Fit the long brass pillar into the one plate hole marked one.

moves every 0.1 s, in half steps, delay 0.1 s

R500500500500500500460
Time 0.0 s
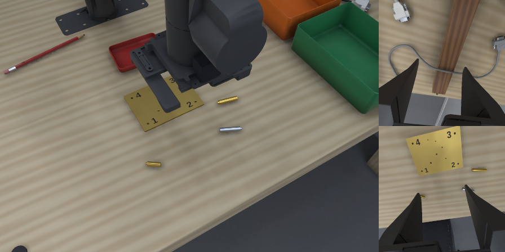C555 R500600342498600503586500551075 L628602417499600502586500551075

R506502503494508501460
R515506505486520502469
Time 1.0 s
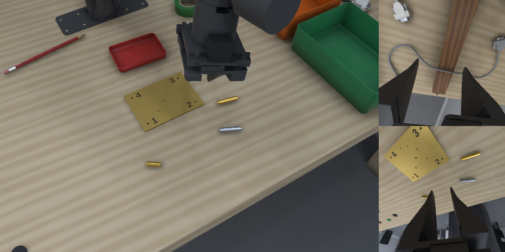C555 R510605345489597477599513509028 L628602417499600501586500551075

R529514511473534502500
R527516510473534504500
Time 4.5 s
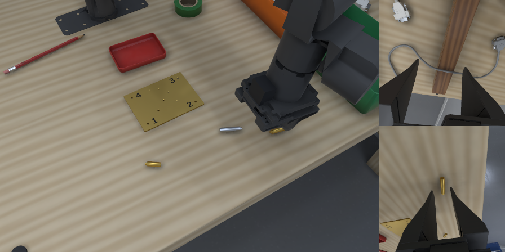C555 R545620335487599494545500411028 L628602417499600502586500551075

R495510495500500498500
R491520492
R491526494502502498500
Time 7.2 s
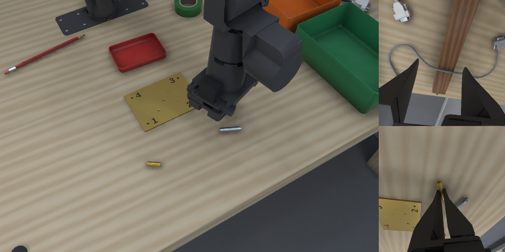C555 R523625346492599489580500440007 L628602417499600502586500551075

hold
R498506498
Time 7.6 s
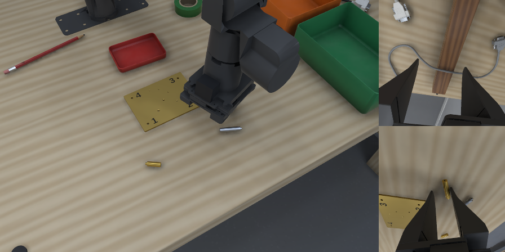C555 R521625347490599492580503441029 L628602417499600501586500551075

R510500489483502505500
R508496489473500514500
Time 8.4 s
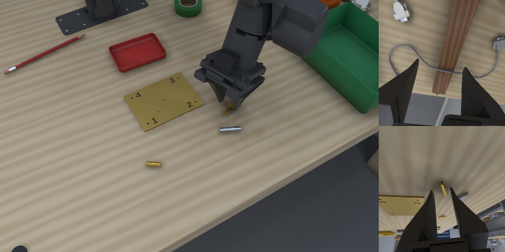C555 R523624347472589463581501441029 L628602417499600501586500551075

R503502505470498523500
R502508502470498523500
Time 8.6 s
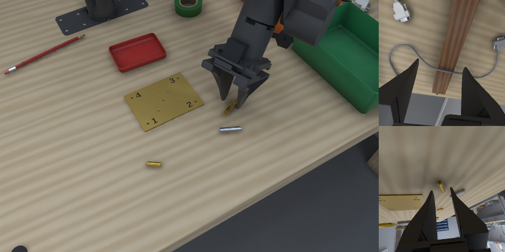C555 R524623347467582454581500441029 L628602417499600501586500551075

R500510502479500515500
R500510502
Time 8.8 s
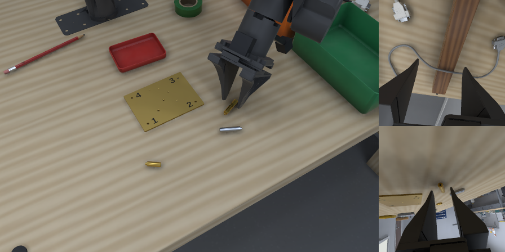C555 R524623348461575446581501442029 L628602417499600502586500551075

R500506500
hold
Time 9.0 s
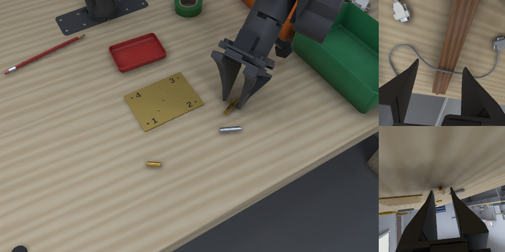C555 R524624348459571443581500442029 L628602417499600501586500551075

hold
R500506502501500504500
R500508502501502506500
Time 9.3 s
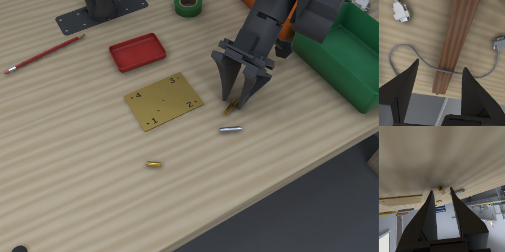C555 R524624348459571443581500442029 L628602417499600501586500551075

hold
hold
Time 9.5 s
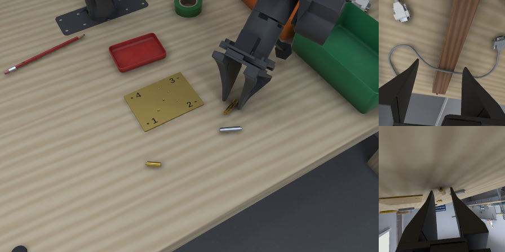C555 R524624348457571444581502441029 L628602417499600502586500551075

R500506500500500500471
hold
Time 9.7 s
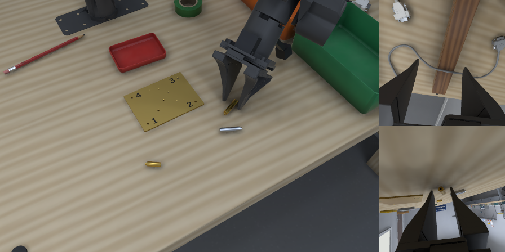C555 R524624348457571444581502441029 L628602417499600501586500551075

hold
hold
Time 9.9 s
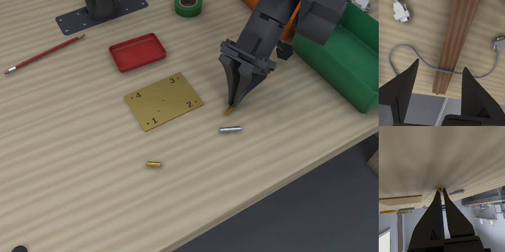C555 R524624347458571443581501441007 L628602417499600501586500551075

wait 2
R488484500510506491500
R478464498517512481500
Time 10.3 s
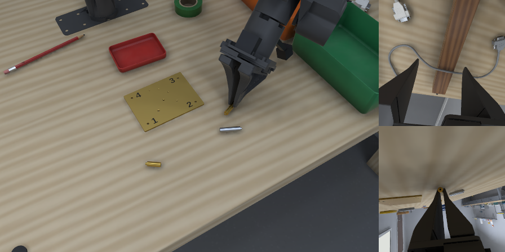C555 R524624347458571444581501441007 L628602417499600501586500551075

R470452495523516471500
R463454490524518467500
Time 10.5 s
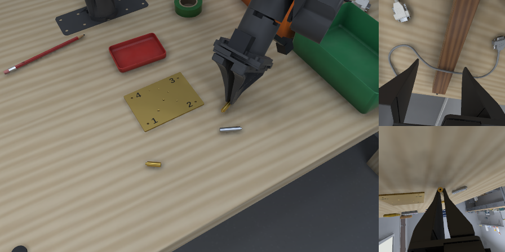C555 R522621347460578451578500437007 L628602417499600501586500551075

R457464489524518465500
R451472492524516467500
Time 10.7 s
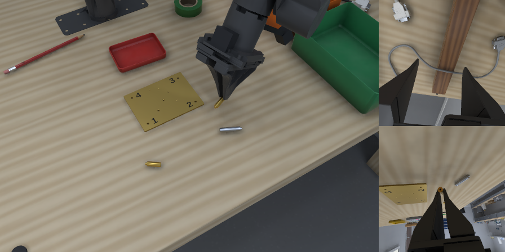C555 R519617346467585459574496432007 L627602417499600502586500551075

R447476491524516467500
R445480487524516467500
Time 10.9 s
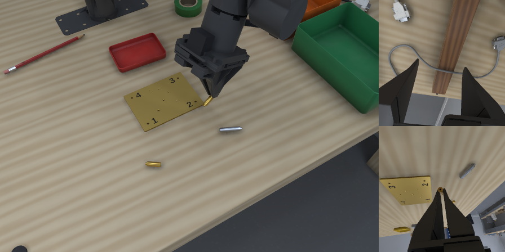C555 R515615345472590466570495429007 L628602417499600502586500551075

R444484485524518467500
R442488484524518467500
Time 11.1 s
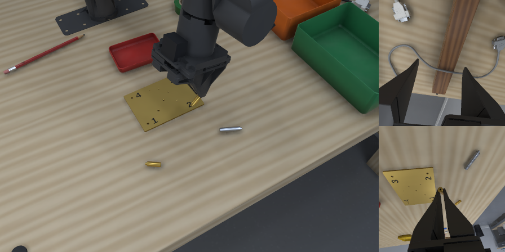C555 R509613344482596477564493424007 L628602417499600501586500551075

R444492485524518465500
R446496485522516465500
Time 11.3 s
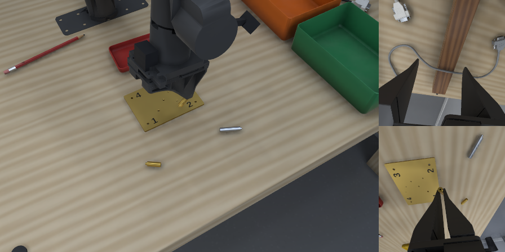C555 R503612342491599486559493419007 L628602417499600501586500551075

R450500486522516467500
R456502487522518467500
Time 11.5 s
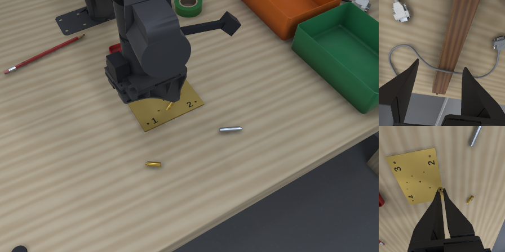C555 R498612341502600493554493416007 L628602417499600501586500551075

R461506490524518467500
R467512493526518468500
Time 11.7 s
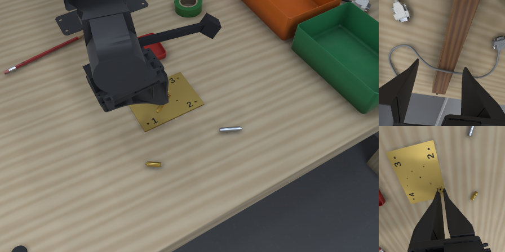C555 R495612340510600498549493413007 L628602417499600501586500551075

R477514494526516468500
R485514495522516467500
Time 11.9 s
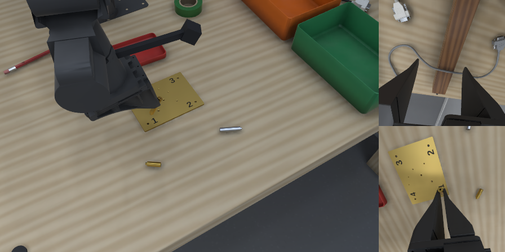C555 R491614339523597507542497409007 L628602417499600501586500551075

R492514497514512478500
R496512499
